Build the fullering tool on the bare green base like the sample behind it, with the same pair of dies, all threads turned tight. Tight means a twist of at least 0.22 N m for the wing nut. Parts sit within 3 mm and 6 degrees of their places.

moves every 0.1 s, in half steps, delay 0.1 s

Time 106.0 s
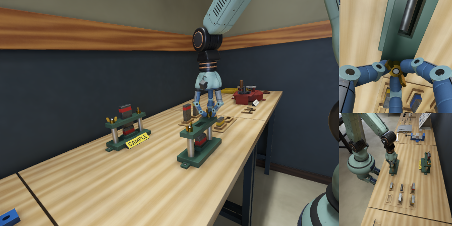C516 R534545399500600500449500586013t500486645i514508645m489507645e567438333

R500498498500614500500t500506497i492494496m506496497
R500498500502612500500t500499500i500501500m499500500
R502494500502614500500t500497500i502502500m497502500
R502492502500614500500t500500499i500501500m500501500
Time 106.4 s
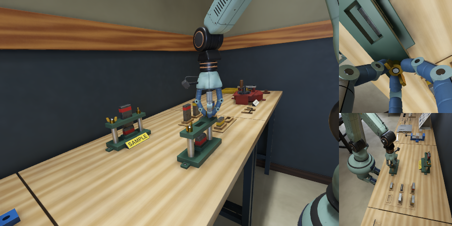C516 R534545398500600501542499591017t500483646i516509646m488508645e567437332

R504492504500614500500t500499499i501501499m498501500
R506492504500612500500t500496499i505503500m494503500
R510494506500600500500t500490500i508505501m489506501
R512498510500580500500t500493500i506503501m492504501
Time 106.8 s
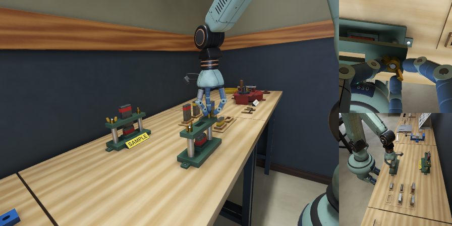C516 R536544399500600500595500531030t500475646i520512646m482511645e568437332

R518500526500536500500t500488500i509504501m490506501
R526500538500496500500t500490499i507503500
R534500532500476500500
R538500516502472500500t500499499m497501500
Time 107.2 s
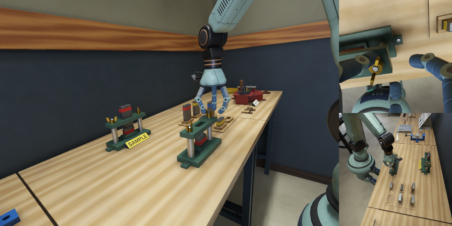C516 R541543405500600500597500523053t500459646i528516646m473516647e568438335

R534500496502474500500t500503500i501501500
R526500480500472498500t500507500
R512502464498470498500t500508500
R494500462500472500500t500505500
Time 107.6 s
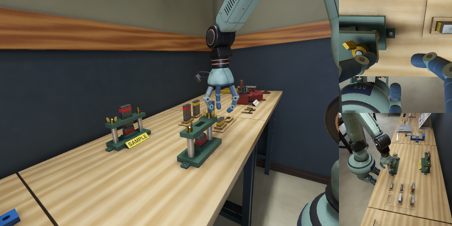C516 R546544403500600501592500540052t500463646i529516646m471516647e569437333

R476500472500472500500t500503500
R462502486500470500500
R456502504500472500500
R456502522500474500500t500497501
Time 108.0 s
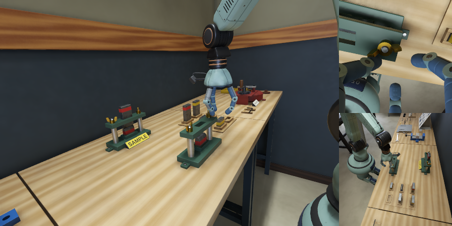C516 R541544398500600501581500559048t500470645i529516646m471516647e570436329

R468502536498474500500
R482500546500472500500t500496501
R502500546500472500500
R520500538500474502500t500501500
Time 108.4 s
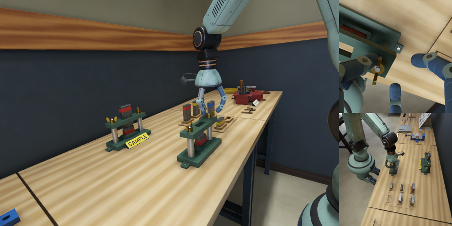C516 R535544406500600500567500574052t500464647i529516646m471516647e566439336

R530502520500474502500
R534500504502474500500t500505499
R532500482500472498500t500505499
R520500470500472500500
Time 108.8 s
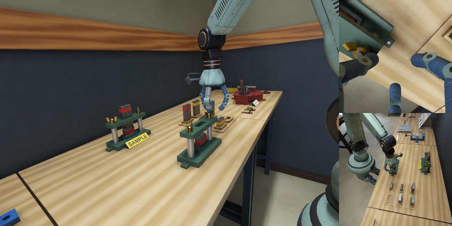C516 R541544410500600501551500586050t500467647i529516646m471516647e566439339

R500502464500472500500
R482502464500472498500
R464502474500472498500t500497501
R454500488500474500500
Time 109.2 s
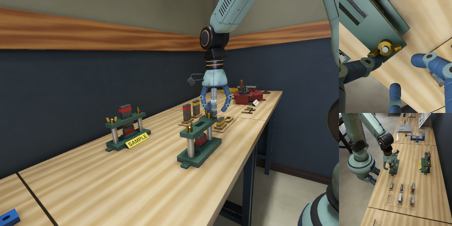C516 R540544403500600500532499595048t500470646i529516646m471516647e568438334

R454500508500474502500t500496501
R458500524500474502500
R472502534500474500500t500498500
R488502540500472500500
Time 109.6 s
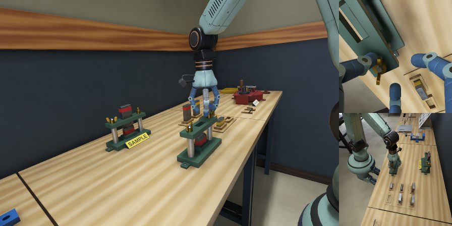C516 R530544405500600500512500599052t500464647i529516646m471516647e565439337

R508500538500474500500t500502500
R524500528500474500500t500505499
R534502508500472500500t500506499
R536502490500472500500
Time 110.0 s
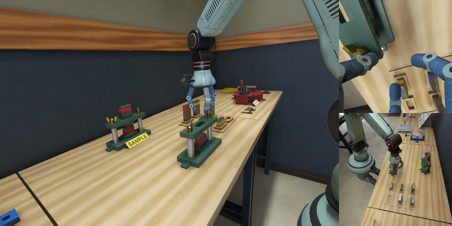C516 R533544412500600500489500599050t500467646i529516646m471516647e564441342

R524500472500472500500t500501500
R510500462500472500500
R492500458500472500500t500497501
R474502460500474500500t500496501
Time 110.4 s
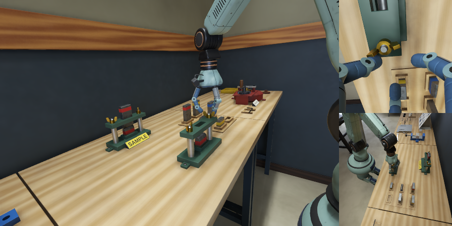C516 R536544405500600500468500595048t500470646i529516646m471516647e566439336

R460502474500474500500t500496501
R454500490500472500500t500496501
R456500510500472500500
R464502524500474500500
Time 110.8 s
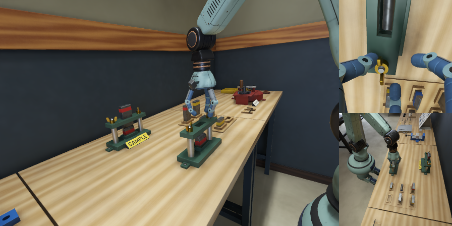C516 R527544402500600501449500586052t500464648i529516646m471516647e564439337

R480502532500474500500t500502499
R498500536500474502500t500504499
R518500530500474502500t500505499
R536500520500472500500t500504499
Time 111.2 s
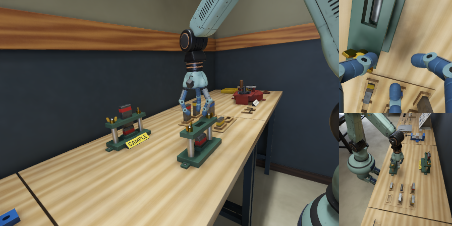C516 R524545407500600500435500576051t500465647i529516646m471516647e562441341

R538500498500472500500
R532500478500472500500
R520500462500472500500
R508502456500472500500t500497501
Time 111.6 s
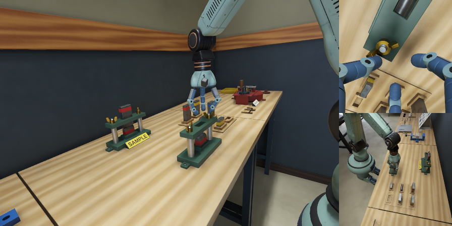C516 R531544405500600500419500558047t500471646i529516646m471516647e565439337

R494500460500472500500t500496501
R488500470500476500500t500496501
R504500482500486500500t500496501
R522500496
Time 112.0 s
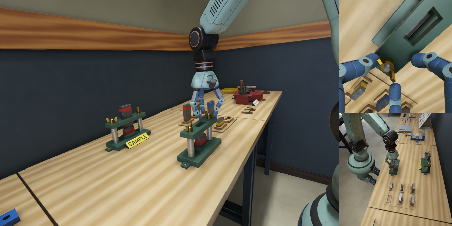C516 R531545399500600500410500544050t500466647i529516646m471516647e566438334

R520498502500500500500t500500501
Rt500501500
hold
Rt500501499
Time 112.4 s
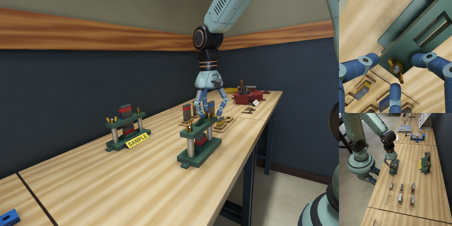C516 R534544398500600501410499543050t500466647i529516646m471516647e567437332

R500502500500502500500t500506499i496498500m504498500
R500502500500510500500t500506500
R500502502500516498500t500510500i491495500m509495500
R500504502500512498500t500503499i496498499m504498499
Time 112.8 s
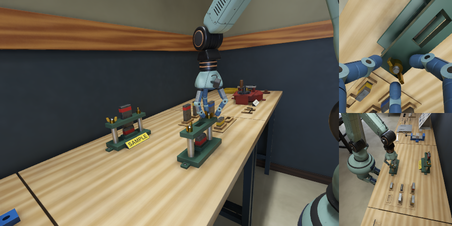C516 R534545398500600501412500548042t500472647i525515646m475514647e567437332

R500506500t500510496i487492495m514492495
R500506500t500509500i493496500m508496500
R500508500500502502500t500504499i495497498m505497498
R500508500500512500500t500511495i486492492m514492492
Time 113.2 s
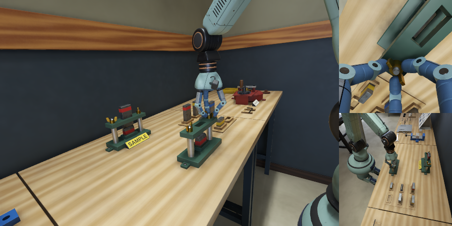C516 R534546399500600501414500551019t500482645i516509645m485508645e567438333

R500506500500528500500t500518489i477486483m523487483
R500502500500550500500i477487485
R500500498500570500500t500518490i476486483m522488484
R500500498500578500500i475485482m522487483
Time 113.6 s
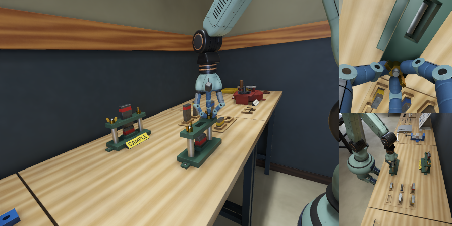C516 R534547399500600500438500578013t500485643i513508643m489507642e567438334

R500500498500578500500
R500500498500578500500m522487484
R500500498500576500500
R498500498500566500500
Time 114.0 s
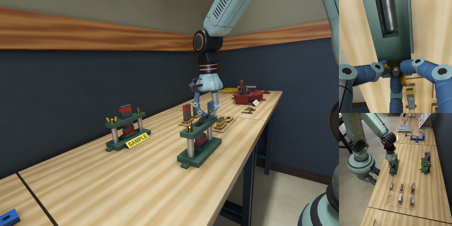C516 R534547399500600500484500599013t500485643i514507643m491507642e567438334

R496500498500558500500t500518489m518485485
R496500500502550500500
R496500500502540500500i471488480m516484486
R494500500500528500500
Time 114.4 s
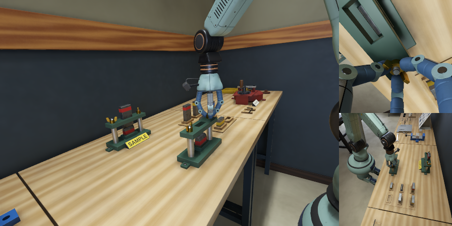C516 R535547399500600500524500597013t500485643i517505644m493507641e567438333

R492502502500518500500m514485487
R492500502500512500500
R492502502500512500500i468490480m514490490
R492502502500512500500
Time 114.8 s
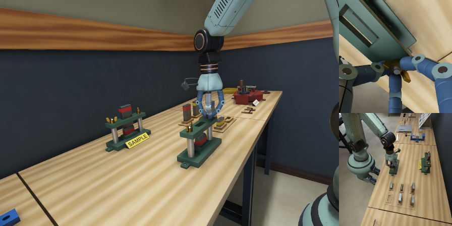C516 R535547398500600500536500593011t500485643i518505644m493504640e567438333

R492502502500512500500
R492502504500512500500
R492502504500512502500t501517490i468491479m513490491
R492502504500514502500
